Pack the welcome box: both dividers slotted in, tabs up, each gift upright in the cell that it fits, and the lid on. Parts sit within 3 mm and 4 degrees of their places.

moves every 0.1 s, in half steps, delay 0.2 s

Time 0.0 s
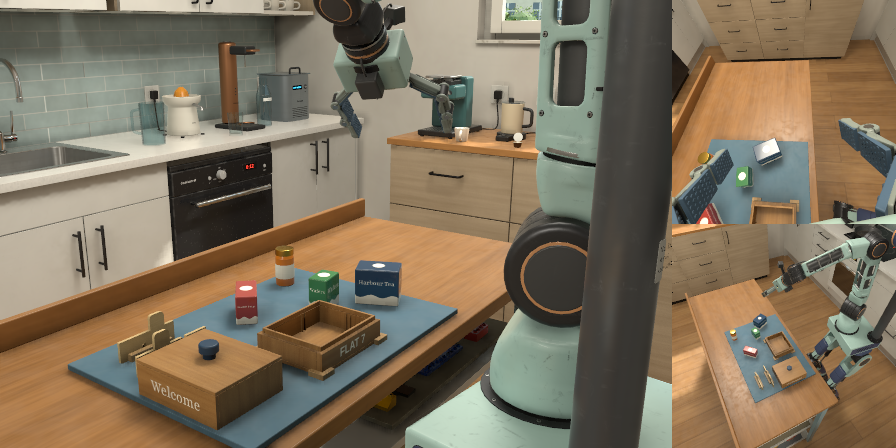C516 R524536526533573560592489463138e558465420

hold
B500499500
B499496500
B498492500
B497489500
B496485500
B495481500
B494478500
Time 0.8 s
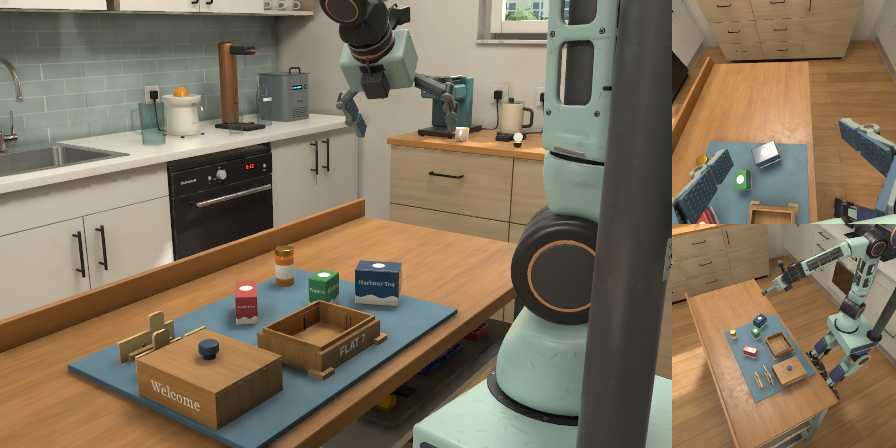C516 R527536528533572560592489463138e561465422

B494476500
B493473500
B492470500
B492467499
B492466499
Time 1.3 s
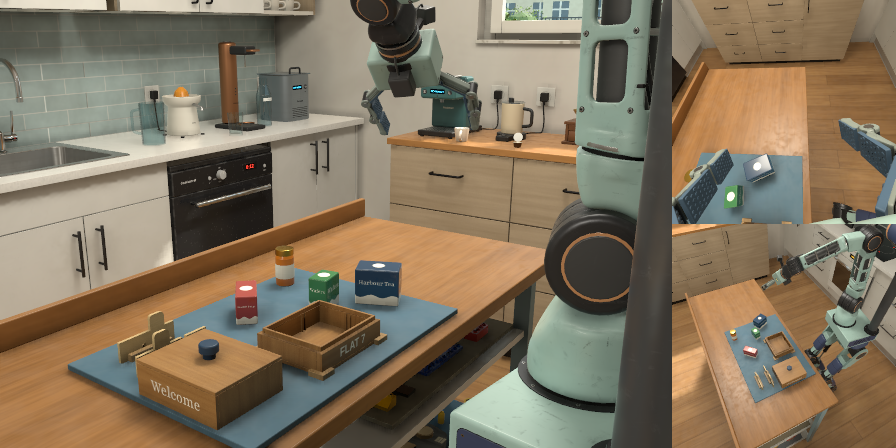C516 R537536534533572561592489463138e572465428

B491464500
B490463500
B490463500
B490462500
B490462500
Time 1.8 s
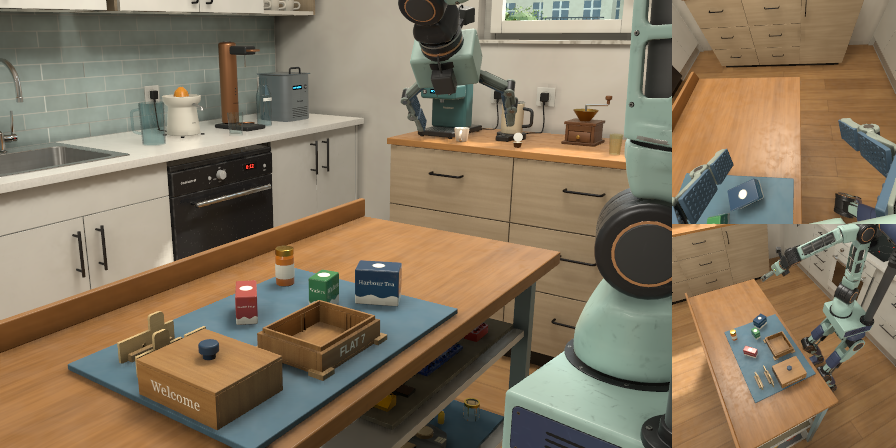C516 R555536545533572560592489463138e589465439

B491463500
B491463500
B491464500
B491466499
B491468499
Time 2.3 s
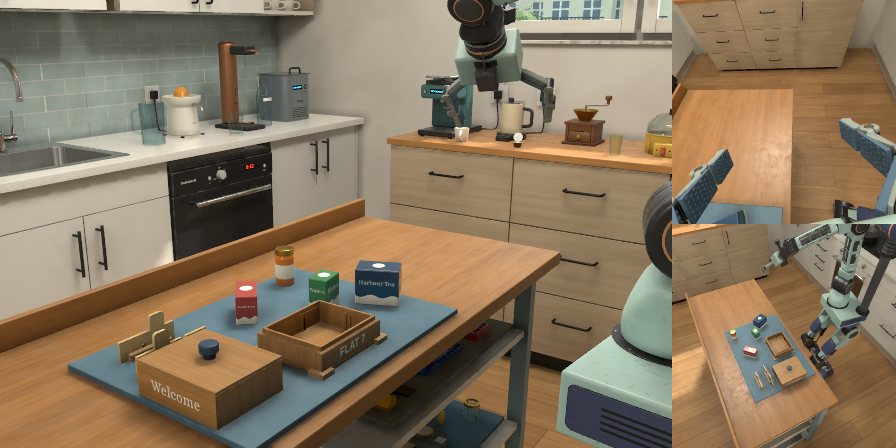C516 R573536556533573560592489463138e607465450

B492469500
B493472500
B494475500
B494478500
B495481500
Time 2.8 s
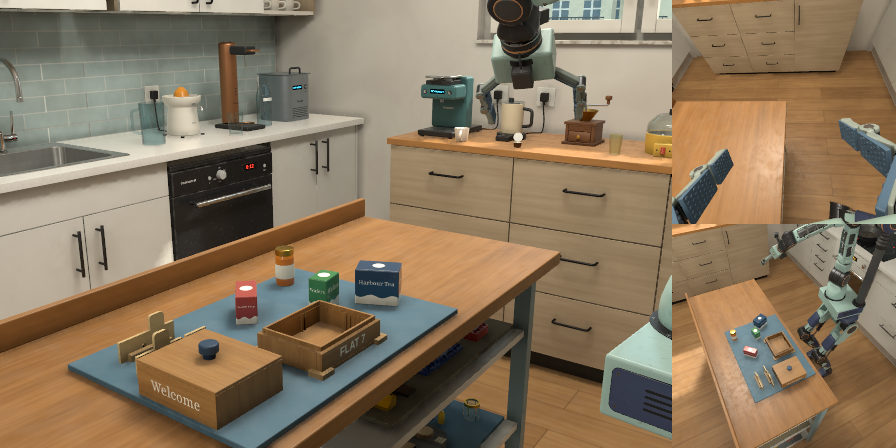C516 R589537566533573560592489462138e623465460

B496485500
B497488500
B498492500
B499495500
hold
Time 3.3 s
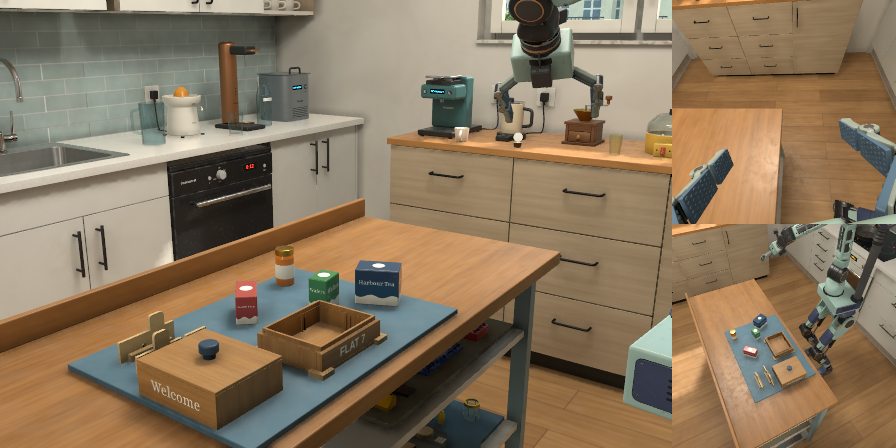C516 R597537571533573560592489462138e631465465

hold
hold
R489500495497498501460
R473502487495494502460
R449506477492490503460
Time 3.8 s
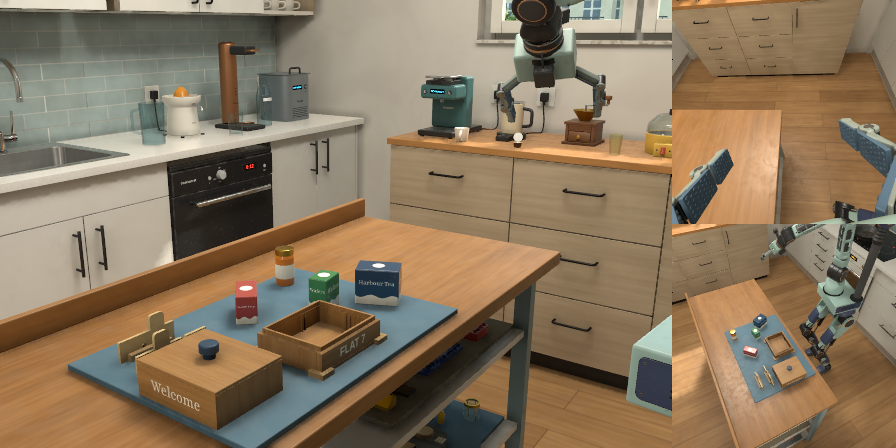C516 R598536572533573560592489462138e632465465

R427508467488486505460
R413512460486484506460
R406516456486480506460
R404518455486480506465
R405520453484480506500
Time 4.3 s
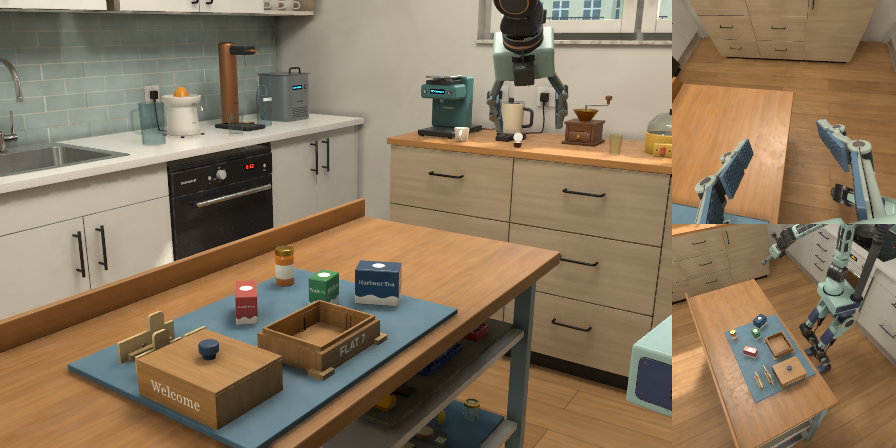C516 R585538566525578557595490472092e629465466

R405522453485480504500
R407522454488480503500
R405524453489480504500
R406524452489480504500
R407524453490480502500
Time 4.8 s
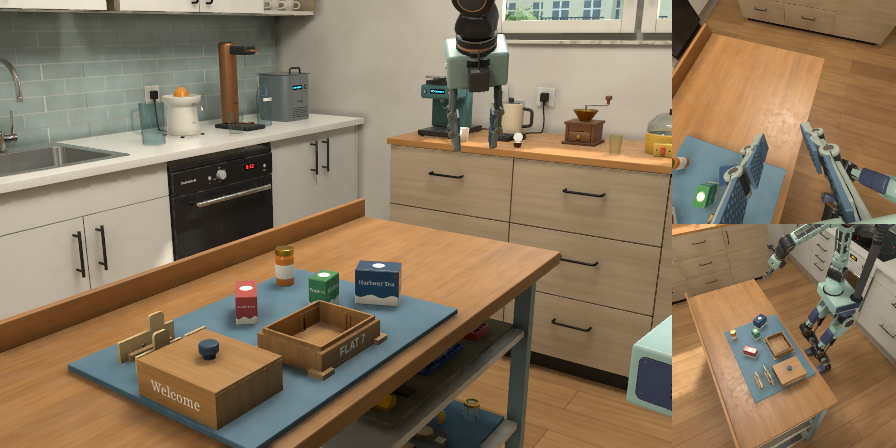C516 R556544552511587549599491493050e619465468

R408524451492478503500
R410526452494480504500
R409526449495480502500
R407528448497478501500
R409528449498478504500
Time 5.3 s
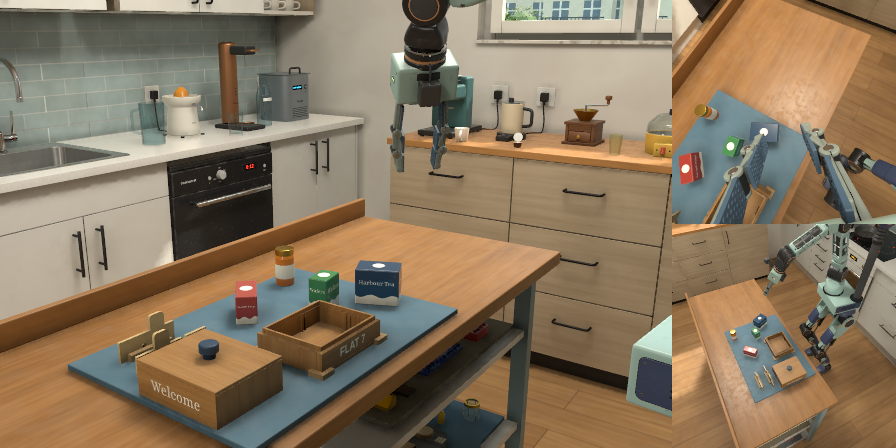C516 R530551539501590543599493513050e606468470

R413528451500478504500e453518491
R413530451503478504500
R410532447503478504500
R410530447504478506500
R413530446505478507500
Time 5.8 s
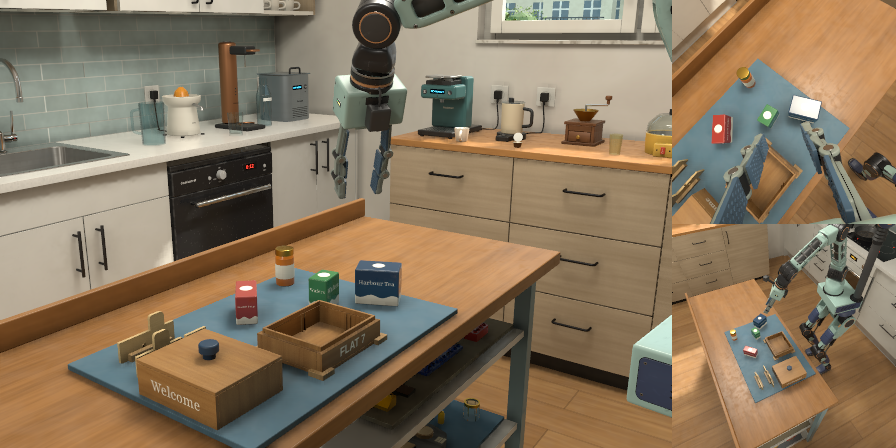C516 R505559525491591541594494533050e592473468

R415532447508478506500
R413534446509478509500
R412536448511478510500
R415534447510478512500
R415536447512476512500e460532467
